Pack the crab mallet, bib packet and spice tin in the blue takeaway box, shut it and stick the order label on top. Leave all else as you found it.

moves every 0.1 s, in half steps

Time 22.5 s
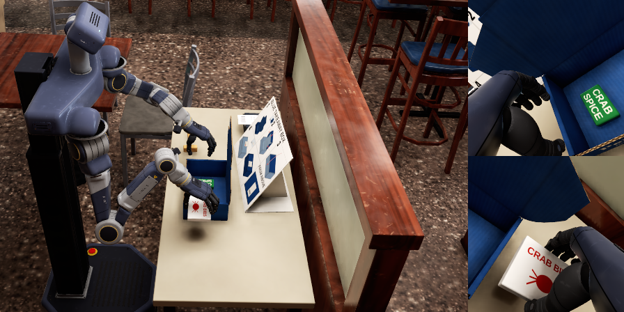C537 R491806580500600500600500503075t515502625i521591625m504592625r488593621l473589609e418811552 L486809659500600500400500494057t515490625i521418625m504417626r487417622l472413609e435786724

R502502619 L467512616500496500500t500490500i500512500m500512500r500512500l500513500e369498571
R503504624 L467512616500496500500t500491500i500505500m500507500r500505500l500511500e361490559
R502504619 L468512619502494501500t500492500i500505500m500506500r500505500l500504500e358480545
R502502610 L468512619502494501500t500497500l500503500e360472529
R500502582 L469514617500494500500i500502500m500501500e365468516
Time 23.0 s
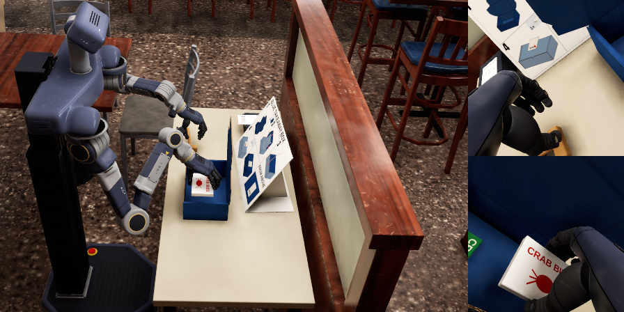C537 R492807609500600499600500503075t515502625i521591625m504592625r488593621l473589609e435806557 L478812688500600500400500490035t515478625i521428625m504428626r487428622l472426609e397782738

R499500551 L469522612500494500500t501494498i500504499m500503499
R499498523 L474540587t500499500i500501500m500501500e408472494
L482554555500498500500e444464501
R499500497 L492550527e479466511
Rt500514500i499490500m500497499 L496538509i500499500e500476511
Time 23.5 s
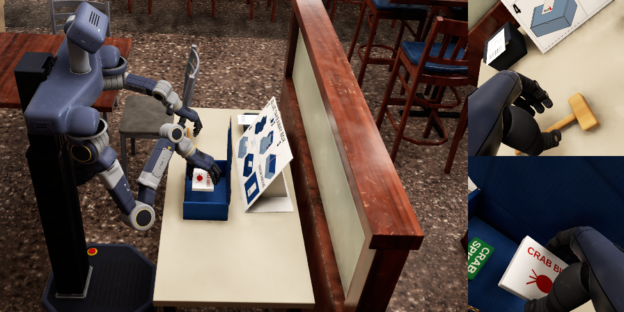C537 R492807616500600500600500503075t515502625i521591625m504592625r488593621l473589609e440805560 L473823709500600500401500488033t515477625i521430625m504429626r487428622l472427609e375773739

L497520501e504488506
L498504499e503494503
hold
hold
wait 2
R499498497 L499498497
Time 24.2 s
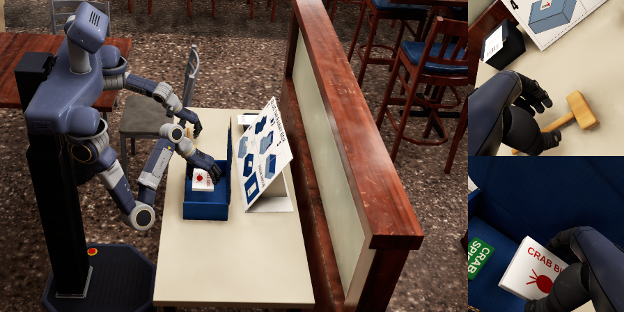C537 R492807616500600500600500503075t515502625i521591625m504592625r488593621l473589609e439805560 L473826709500600500401500487033t515478625i521429625m504429626r487428622l472427609e376772740

L500498496
hold
hold
hold
R501512496 L499506497e506498502
R503530497 L499518497500498500500e507496505
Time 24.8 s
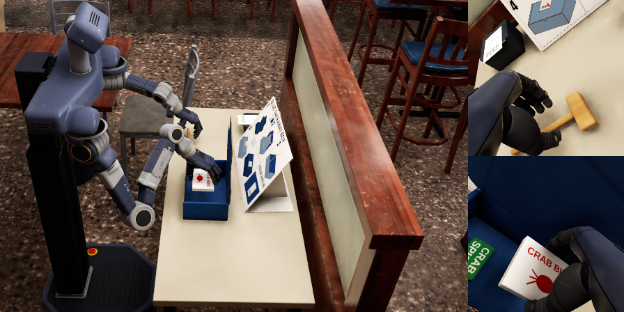C537 R492807616500600500600500503075t515502625i521591625m504592625r488593621l473589609e439805560 L473826709500600500401500487033t515478625i521429625m504429626r487429622l472427609e376772740

R505552498 L499530497e510492508
R507568498 L498536499t500495500i500504500m500505500r500504500l500504500e512490509
R507568498 L498532499t500494500i500505500m500506500r500505500l500505500e510492506
R503560497 L499522497t500494500i500505500m500506500r500505500l500505500e509496506
R501554498 L499510497t500494500i500505500m500506500r500505500l500505500e506498502
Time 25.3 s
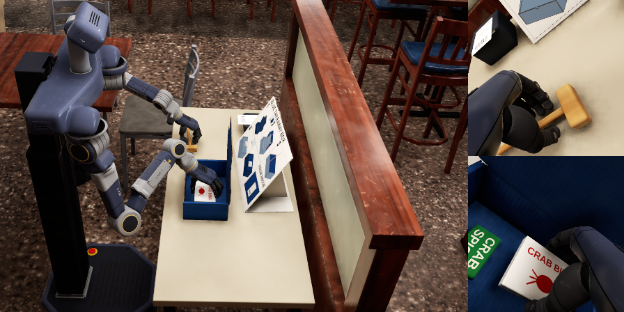C537 R494825616500600500600500503075t515502625i521591625m504592625r488593621l473589609e427810559 L473835708500600500401500487023t515472625i521434625m504435626r487433622l472431609e379770742

R501548498 L496502499t500495500i500505500m500506500r500505500l500505500
R499538497 Lt500495500i500505500m500506500r500505500l500505500
R499530497t501511501i500493501m500498500 Lt500495500i500505500m500506500r500505500l500505500
R499516497t500504500i500498500m500499500 Lt500495500i500505500m500506500r500505500l501505500
Rt500499500i500501500m500501500r500501500l500501500 Lt500499499i500505500m500501499r500505500l501505500
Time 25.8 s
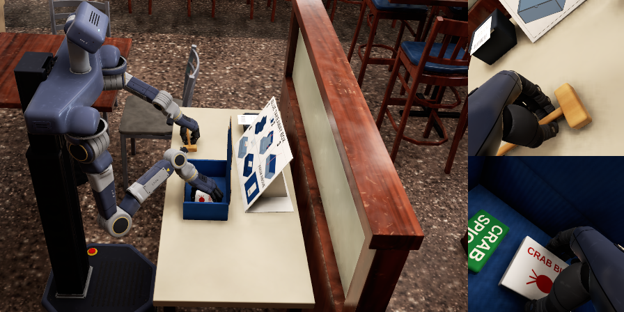C537 R494834616500600500600500503075t515502625i521592625m504592625r488593621l473589609e419812560 L473835708500600500401500487009t515466625i521441626m504442627r487441622l472439609e378770742

R498500499t500498500i500502500m500502500r500503500 Li500506500r500505500l500505500
Rt500497500i500503500m500504500r500504500l500503499 Lt500493498i500502499m500504498r500507500l500506500
Rt500496500i500504500m500504500r500505500l500504498 Lt501486497i500503498m500505499l500505500
Rt500495500i500506500m500505500r500505500l500510496 Lt501481494i499505497m500506498r500502499
Rt500497500 Lt501482494i499508497r501503499
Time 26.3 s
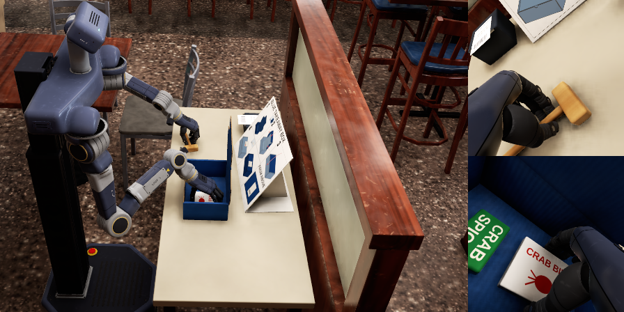C537 R494835616500600500600500503087t515496625i521598625m504598625r487599622l472595607e419812560 L473835708500600500401500487007t516465625i521442626m503444626r487447622l472447609e378770742

Rl500504498
Rl500501500 Li500510497r501502499
Rt500499499 Lt499484495r500502499
hold
R499496497t500499500
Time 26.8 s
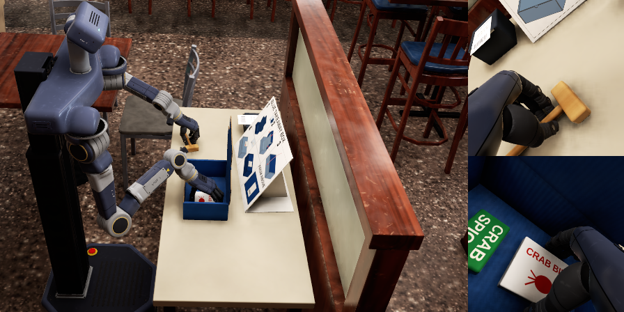C537 R494835616500600500600500503090t515494624i521600625m504599625r487600622l472600605e419812560 L473835708500600500401500487007t516465625i521442626m503444625r487447622l472447609e378770742

R496482499
R494464498
R494438498
R492414499
R489404496
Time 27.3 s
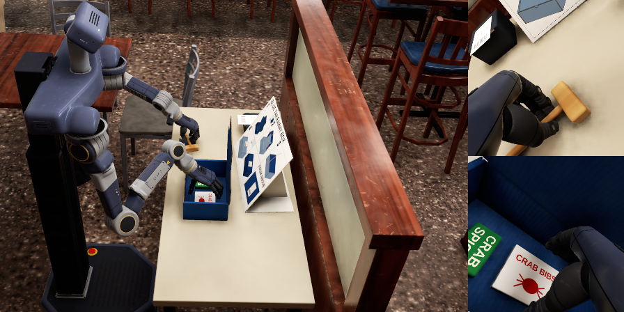C537 R493822616500600500600500503091t515494625i521600625m504599625r487600622l472600605e427810559 L473835708500600500401500487007t516465625i521442626m503444625r487447622l472447609e378770742

R490404487502498501500t500503500i500495500m500495501r500496500l500499501
R492410460507492498500t500504500m500494501r500495500l500494503e542478482
R492414432512486498500i500495500r500495500l500497501
R492418411513482499500t500503500i500497500m500497500r500496500l500496502 Lt498484495m501506498
R496422402518480498500t500503500
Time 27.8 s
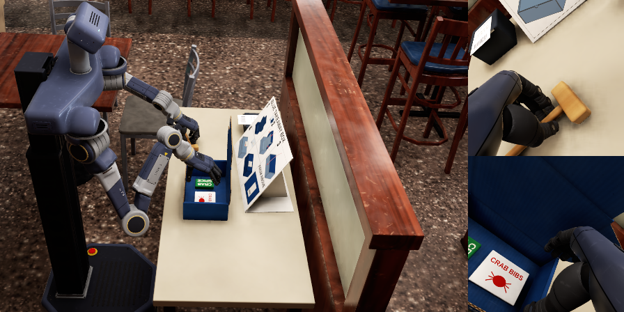C537 R491797603501600507599498512081t515498625i521594625m504593626r488594621l473594607e436805554 L473835708500600500401500487007t516465625i521442626m503445625r487447622l472447609e378770742

R505428401523472496500t500499500m500500499
R513430408527464496500t500504500i500497500m500499499l500501500
R524440428535456494500t500501500i500499500
R534452451541450495500t500503500i500498500m500499500
R541464471543448493500t500507500i500496500m500497500
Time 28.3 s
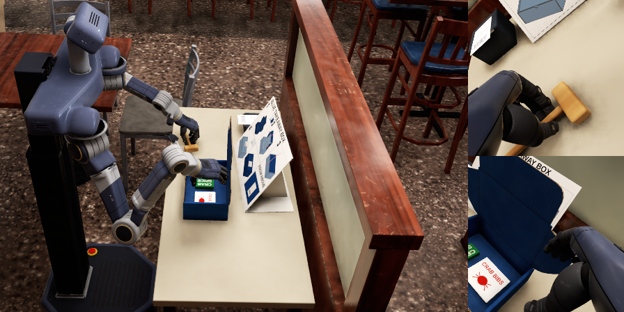C537 R496781583499595532591488540076t515501625i521591625m504592625r488593621l473593608e436801543 L473835708500600500401500487007t516465625i521442626m504445626r487447622l472447609e378770742

R547472484543448493500t500500499i500501500m500500501
R550480494542448493500
R551486501542450491500
R551490507542450493500
R551494512539452494500
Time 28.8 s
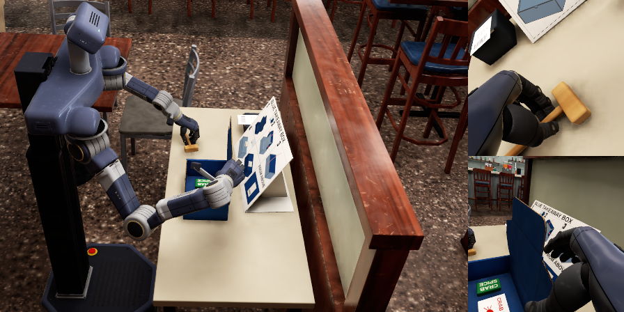C537 R510773582478573564558457570076t515501624i521592625m504592626r488593621l473593608e448793542 L473835708500600500401500487007t516465625i521442626m504445626r487447622l472447609e378770742

R545496511535458494500
R537500510529466497500 Lt497484494
R520500508516482498500
R505500504505496498500
R496500499
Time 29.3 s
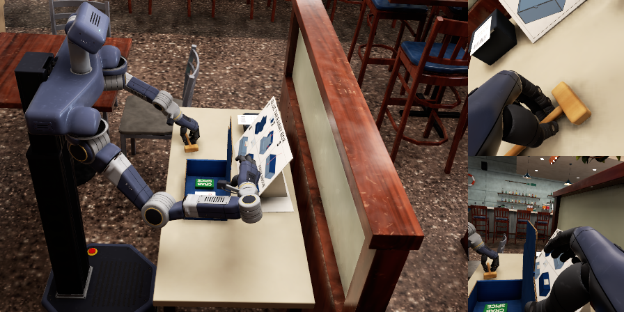C537 R518772585463560571538440571076t515501624i521592625m504592626r488593621l473593608e459782545 L473835708500600500401500487007t515465625i521442626m504445626r487447622l472447609e378770742

R496500499500500500500
hold
hold
hold
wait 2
L497500501
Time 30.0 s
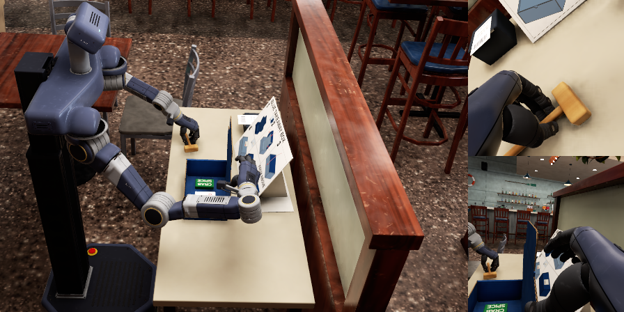C537 R518773585463560571538440571076t515501624i521592625m504592626r488593621l473593608e459782545 L473835708500600500401500487007t515466625i521442626m504445626r487447622l472447609e378770742

hold
hold
hold
L498484499e512476513
L498464499e520450525
L500436500e518438526
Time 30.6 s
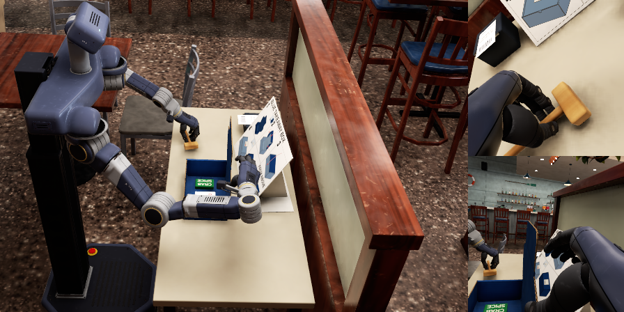C537 R518773585463560571538440571076t515501624i521592625m504592626r488593621l473593608e459782545 L473830709500600500401500487007t515466625i521442626m504445626r487447622l472447609e380764745

L500414496
L501406481
L504410463500502500500
L510430435e569482516
L518454410500504500500t498485495i499508497m501506497r501503499e610504509
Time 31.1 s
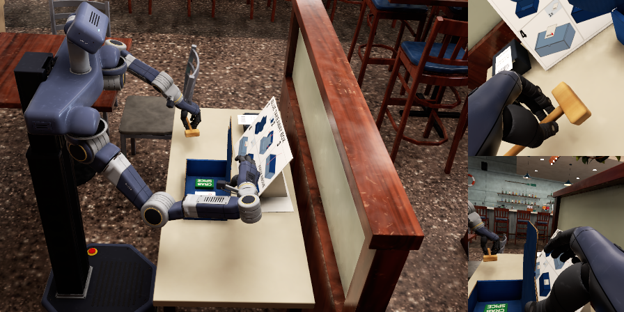C537 R518773585463560571538440571076t515501624i521592625m504592626r488593621l473593608e459782545 L475808698500600500401500488007t515466625i521442626m504445626r487447622l472447609e389752750

L522478395e638522499
L522492388500504500500e648534483
L521498386500504500500e655536462
L519500385500504500500e653532444
L519500385500504500500e645526426
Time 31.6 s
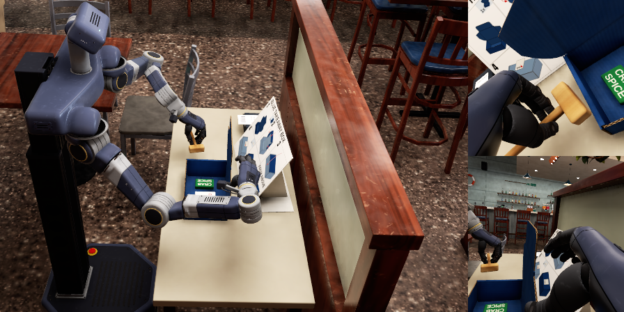C537 R518773585463560571538440571076t515501624i521592625m504592626r488593621l473593608e459782545 L482807667500600500400500491007t515466625i521443626m505445626r488447622l472447609e428760743

L521500386500504500500e631522412
L521500386500504500500e615516404
L519500385500506500500e599512397
L519500387e585508394
L518500389499504497500e570502392
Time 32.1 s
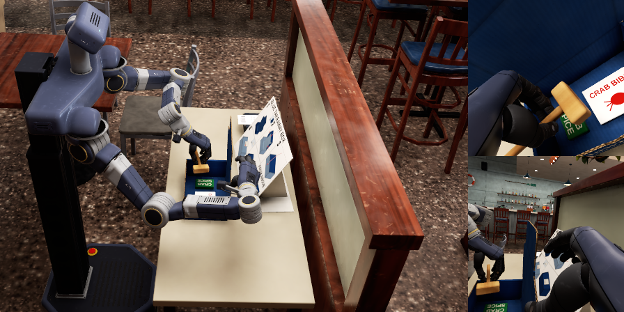C537 R518773585463560571538440571076t515501624i521592625m504592626r488593621l473593608e459782545 L488807636499600500400499494007t515466625i521443626m505445626r488447622l472447609e459764716

L518498393499504497500e556498397
L517498401498504499500e541494407
L511498427500504500500e525498430
L506498457e512500458
L501500481
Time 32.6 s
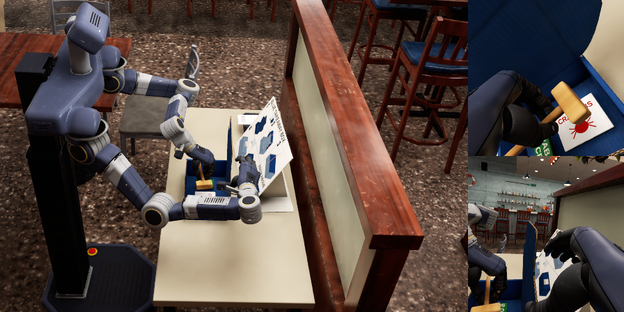C537 R518773584463560571538440570076t515501624i521592625m504592626r488593621l473593608e459782545 L492807616500600501400500497007t515466625i521443626m505445626r488447622l472447609e469764694

hold
L499498504498500499500
L499498504
L499502502
L502516501500508500500
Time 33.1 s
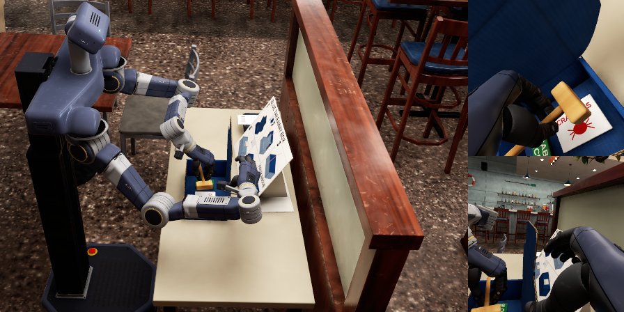C537 R518773585463560571538440570076t515501624i521592625m504592626r488593621l473593608e459782545 L492808616500600500400500498007t515466625i521443626m505445626r488447622l472447609e469764694

L506534500500514500500
R497498503 L508554501500518500500
L508566501500520500500m500507496e485522522
L506564500498514499500e487518516
L502556501498508499500e490516509
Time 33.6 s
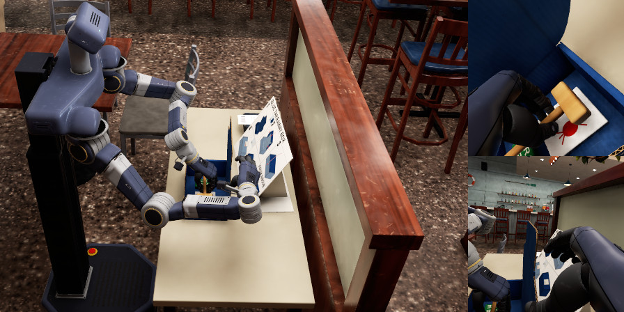C537 R518773585463560571538440570076t515501624i521592625m504592626r488593621l473593608e459782545 L494823616500600500401500513007t515466625i521443626m504445625r488448622l472447609e465769698

L499546502
L499536502t498489497i500506498m500505498
L499518502501500498500t499496499i500502499m500502499r500501500
Lt500501500i500499500m500499500r500499500l500499500
Lt500502500i500498500m500498500r500497500l500497500
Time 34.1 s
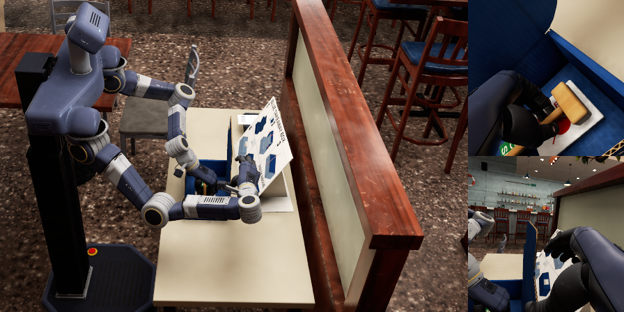C537 R518773585463560571538440570076t515501624i521592625m504592626r488593621l473593608e459782545 L495830616500600500401500514010t515468625i521442626m504444625r488447622l473447609e464772698

L498498499t500503500i500496500m500496500r500496500l500496500
Lt500503500i500496500m500496500r500495500l500495500
Lt500505499i500494500m500491500r500491499l499489500
Lt500503499m500493500l498489500
Lr500492500l500492500
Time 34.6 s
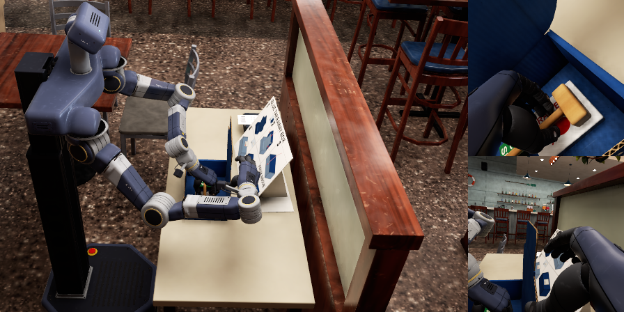C537 R518773585463560571538440570076t515501624i521592625m504592626r488593621l473593608e459782545 L495830616500600500401500514023t515473624i521435626m504435625r488437621l471434609e464772698

Ll501496500
hold
hold
L497496501
L495484502t500499500
L495464502
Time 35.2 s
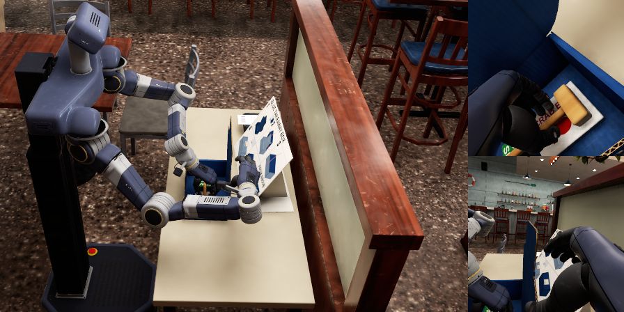C537 R518773585463560571538440570076t515501624i521592625m504592626r488593621l473593608e459782545 L494827616500600500401500514023t515472624i521434626m504434625r488433622l472432609e464772698

L493438502
L489420500500502500500e516462504
L481418503500516500500e512456518
L476430508500534500500t500504500i500496500m500496500r500496500l500496500e501462537
L472458511501550503500t500513500i500487500m500487500r500490500l500488500e488472551
